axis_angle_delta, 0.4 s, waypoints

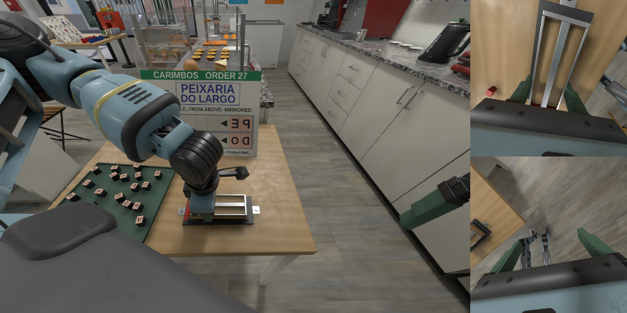R 400 -219 215, 0 0 -100, 0 -100 0, 110. L 372 182 39, 6 6 -100, -91 -41 -8, 59. Base. Camera 211 33 439, 64 29 -71, 41 -91 0

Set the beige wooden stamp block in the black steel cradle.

right position: 0.0 0.0 0.0
left position: 0.2 0.0 -0.5; rotation: -0.66 0.75 -0.07 4.2; gripper: 4.8
base: 0.0 0.0 0.0
